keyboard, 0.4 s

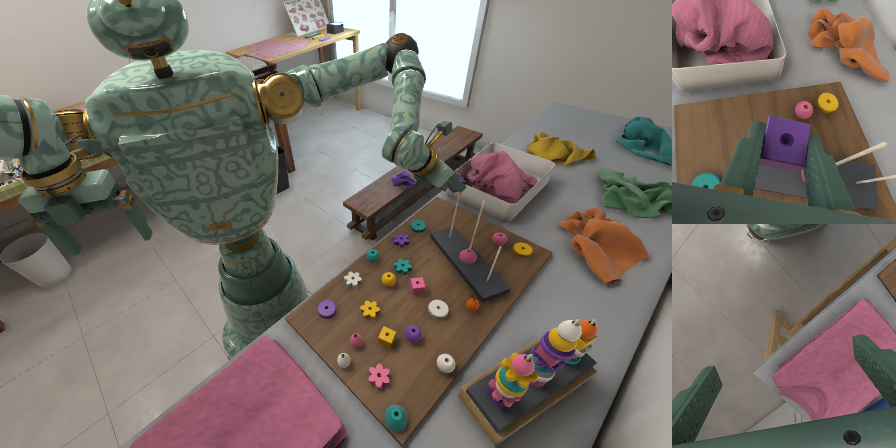R -427 363 386, 0 100 0, 98 0 22, 110. L 256 496 652, 70 68 23, 32 0 -95, 31. Base. Camera 733, -6 68 73, 100 9 0

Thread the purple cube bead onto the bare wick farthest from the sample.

L> d14 f7 w5 x12
